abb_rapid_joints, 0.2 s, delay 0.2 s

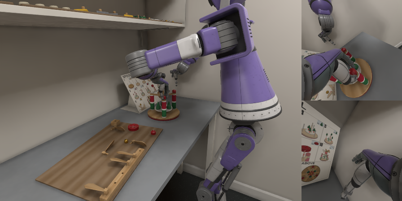R joints -64 132 30 108 25 -79 141, 489 -400 172, 27 -32 -91, 59 -69 42, 96, tips 15 -12 123, 21 106 124, 4 106 125, -13 107 122. L joints 84 35 -94 104 92 -46 -31, 377 -12 157, -1 -1 -100, 4 100 -1, 20, tips 17 -30 124, 24 -64 125, 6 -64 125, -10 -41 58. Torso joints 521. Base. Camera -135 899 501, 53 -78 -33, -84 -54 -4
T_ROB_R: MoveAbsJ [-63.8,132.3,30.1,107.6,25.1,-79.0,140.5], vmax, fine, tool0;
T_ROB_R: g_MoveTo 96.0;
T_ROB_R: Set_thumb [14.9,-12.1,123.0];
T_ROB_R: Set_index [21.1,105.7,124.2];
T_ROB_R: Set_middle [4.0,106.3,125.3];
T_ROB_R: Set_ring [-12.5,106.7,121.6];
T_ROB_L: MoveAbsJ [84.1,35.3,-94.1,103.6,91.5,-46.1,-30.9], vmax, fine, tool0;
T_ROB_L: g_MoveTo 19.5;
T_ROB_L: Set_thumb [16.5,-29.5,123.9];
T_ROB_L: Set_index [24.1,-63.7,124.8];
T_ROB_L: Set_middle [5.5,-64.5,124.8];
T_ROB_L: Set_ring [-10.0,-41.4,58.1];
Set_torso [521.3];
Set_base [0.0,0.0,0.0];

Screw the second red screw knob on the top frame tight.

T_ROB_R: MoveAbsJ [-63.5,132.2,30.0,107.7,25.1,-78.9,140.4], vmax, fine, tool0;
T_ROB_R: Set_thumb [14.9,-12.0,123.1];
T_ROB_R: Set_index [21.1,105.6,124.2];
T_ROB_R: Set_ring [-12.6,106.7,121.6];
T_ROB_L: MoveAbsJ [83.6,22.2,-89.6,81.9,112.7,-74.5,-84.3], vmax, fine, tool0;
T_ROB_L: g_MoveTo 5.3;
T_ROB_L: Set_thumb [13.5,-42.0,121.0];
T_ROB_L: Set_index [23.2,-58.8,123.8];
T_ROB_L: Set_middle [6.5,-58.5,122.8];
T_ROB_L: Set_ring [-9.9,-42.3,56.2];
Set_base [-0.1,0.2,0.0];
